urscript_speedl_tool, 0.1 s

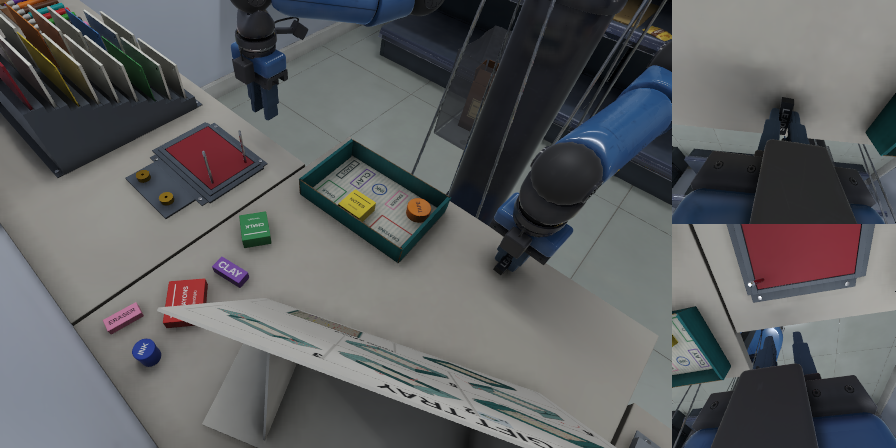R -122 496 662, 0 100 -1, -75 0 66, 26. L 314 557 363, 11 99 10, -68 0 73, 15. Base. Camera 1384, 3 79 61, 100 -4 0

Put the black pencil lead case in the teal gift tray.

speedl(in_tool([0.000, 0.000, 0.000, 0.00, 0.00, 0.00]), a=5) # right
rq_move(184) # right
speedl(in_tool([-0.017, 0.011, -0.110, 0.00, 0.00, 0.00]), a=5) # left
rq_move(224) # left
set_base([0.000, 0.000, 0.00])
